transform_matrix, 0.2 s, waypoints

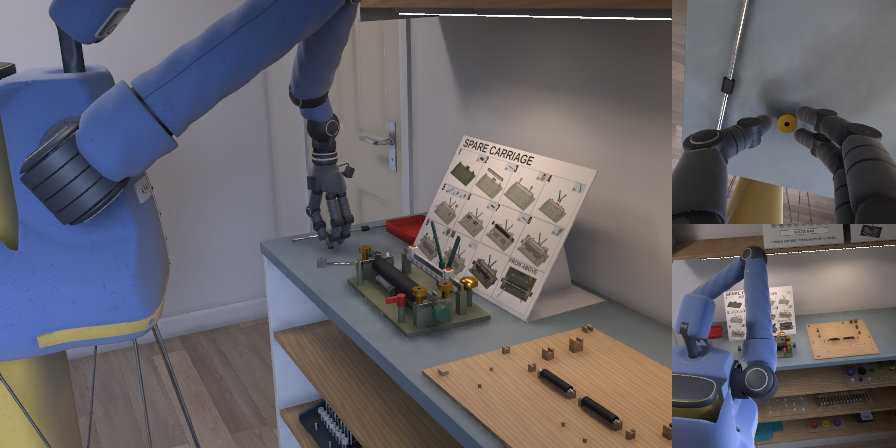R 542 232 35, 0 0 -100, 47 -88 0, 27, tips 0 -26 176, 15 24 178, -15 25 178. Base. Camera 323 -1454 597, 13 94 -30, 99 -15 -5
matrix: 0.881 0.473 -0.001 0.542 0.473 -0.881 0.005 0.232 0.001 -0.005 -1.000 0.035; gripper: 0.027; thumb: 0.000 -0.026 0.176; index: 0.015 0.024 0.178; middle: -0.015 0.025 0.178
base: 0.000 0.000 0.000

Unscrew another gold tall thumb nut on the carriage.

matrix: 0.926 0.378 -0.002 0.542 0.378 -0.926 0.005 0.232 0.000 -0.005 -1.000 0.046
